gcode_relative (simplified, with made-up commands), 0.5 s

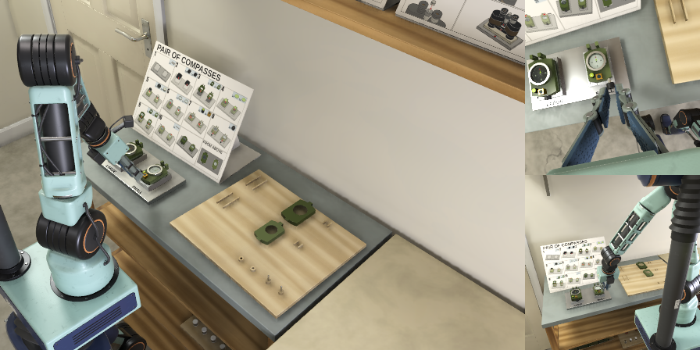R 322 245 110, 44 2 -90, 7 -100 1, 13. Base. Camera -271 -859 1147, 53 54 -65, 72 -69 2

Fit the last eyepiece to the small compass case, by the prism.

G91 G1 X-1.6 Y22.0 Z-37.9 A0.5 B-5.1 C-1.1 S6.7
